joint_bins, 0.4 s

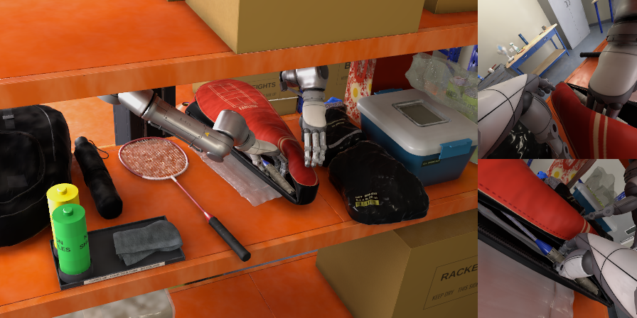R joints 84 60 -103 89 -45 25 118, 660 -137 34, 15 4 -99, 29 95 8, 18, tips 21 64 128, 24 98 136, 5 98 136, -11 98 132. L joints 86 36 -79 91 66 -49 43, 738 -57 125, 3 -7 -100, -76 64 -7, 104, tips 7 24 127, 24 -125 129, 7 -126 127, -11 -125 124. Torso joints 689. Base. Camera 1612 -1269 1064, -57 61 -55, 70 71 5

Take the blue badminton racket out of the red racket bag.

129 128 128 128 128 128 128 6 128 128 128 128 128 128 128 128 128 128 128 128 131 126 128 116 170 154 44 255 128 128 128 128 128 128 128 128 128 128 127 127 127 128 128 128
